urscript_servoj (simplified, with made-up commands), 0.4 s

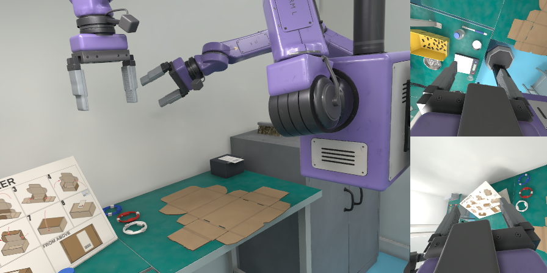R joints 124 5 70 85 56 35 -70, 589 189 447, 68 62 -40, 21 -68 -70, 94. L joints 170 -11 -45 102 44 -95 -19, 374 452 459, 0 0 -100, 0 -100 0, 94. Torso joints 767. Base. Camera -207 752 504, 71 -67 -21, -70 -71 -9
right: servoj([2.1630, 0.0915, 1.2284, 1.4913, 0.9807, 0.6040, -1.2245])
right: rq_move(0)
left: servoj([2.9614, -0.1934, -0.7919, 1.7747, 0.7668, -1.6542, -0.3291])
left: rq_move(0)
set_torso([0.767])
set_base([0.000, 0.000, 0.0000])

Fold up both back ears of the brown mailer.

right: servoj([2.0652, 0.1738, 1.1037, 1.4604, 0.5311, -0.0331, -0.5606])
left: servoj([2.9617, -0.1941, -0.7913, 1.7722, 0.7682, -1.6582, -0.3260])
set_torso([0.766])
set_base([0.000, 0.000, 0.0003])
